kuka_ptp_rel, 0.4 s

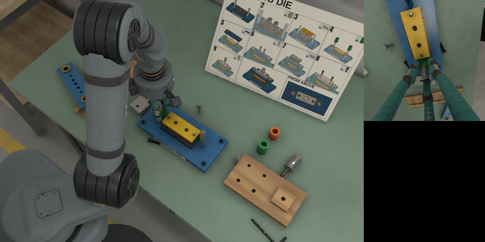R joints 31 -55 26 125 -8 32 -105, 470 38 68, 0 0 -100, -87 -49 0, 30. Torso joints 784. Camera 111 -365 970, 36 32 -88, 61 -79 -4

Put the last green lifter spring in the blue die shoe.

PTP_REL {A1 -0.06, A2 0.06, A3 -0.55, A4 -0.02, A5 -0.18, A6 0.65, A7 -0.17}
GRIP(43.2)
